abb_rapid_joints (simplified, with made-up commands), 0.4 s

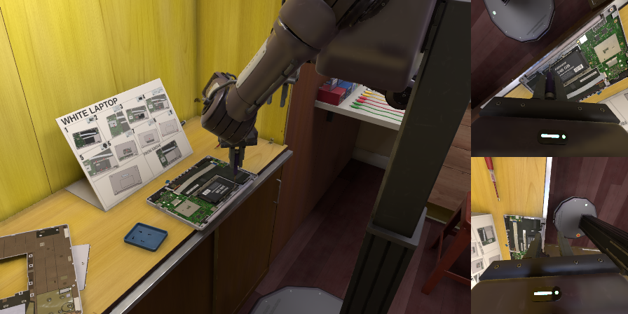R joints -21 5 -12 132 -1 -110 94, 322 -172 1047, 1 -1 -100, -99 -16 0, 32. L joints 32 7 -65 71 -74 -57 87, 368 -24 877, 1 0 -100, 70 71 1, 15. Torso joints 936. Base. Camera -99 800 1501, 42 -73 -54, -85 -52 5
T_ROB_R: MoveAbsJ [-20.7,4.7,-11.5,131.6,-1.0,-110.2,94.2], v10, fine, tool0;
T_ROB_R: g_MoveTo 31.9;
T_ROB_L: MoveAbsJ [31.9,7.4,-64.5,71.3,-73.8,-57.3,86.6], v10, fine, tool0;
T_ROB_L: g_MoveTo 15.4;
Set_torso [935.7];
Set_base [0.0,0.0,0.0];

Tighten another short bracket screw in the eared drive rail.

T_ROB_R: MoveAbsJ [-20.6,4.7,-11.5,131.6,-1.0,-110.3,94.2], v10, fine, tool0;
T_ROB_L: MoveAbsJ [38.6,8.5,-74.8,71.3,-72.3,-48.7,55.0], v150, fine, tool0;
T_ROB_L: g_MoveTo 0.0;
